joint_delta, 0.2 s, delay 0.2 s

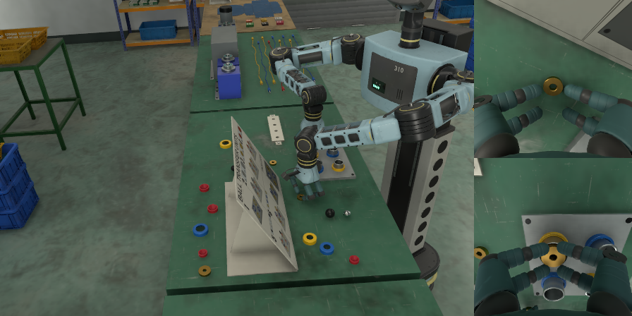R joints 78 44 -90 125 77 -87 -70, 359 -111 39, 0 0 -100, -88 48 0, 9, tips 19 -12 109, 19 13 112, -19 13 109, -19 -12 111. L joints 93 16 -114 76 -82 69 -37, 517 58 0, 0 0 -100, -10 -99 0, 26, tips 19 21 110, 19 -21 109, -19 -22 110, -19 21 109. Torso joints 686. Base. Camera 1212 897 889, -39 -73 -56, -86 50 -6

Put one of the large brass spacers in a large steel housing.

R498500499499498502499520t500491500i500512498m500508500r500489498 L498500499500498497501484t500490500i500507500m500509499r500492500 B500500500
